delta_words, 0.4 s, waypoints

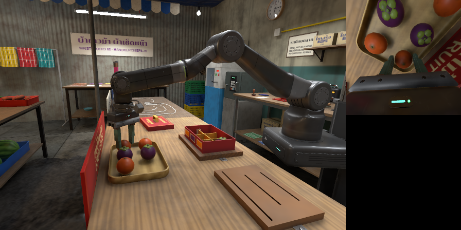R -174 267 656, 0 100 0, -58 0 -81, 49. Base. Camera 316, 0 24 97, 100 -1 0

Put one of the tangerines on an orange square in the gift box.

R right 8 up 41 away 4 tipaway 0 close 3 B500500500
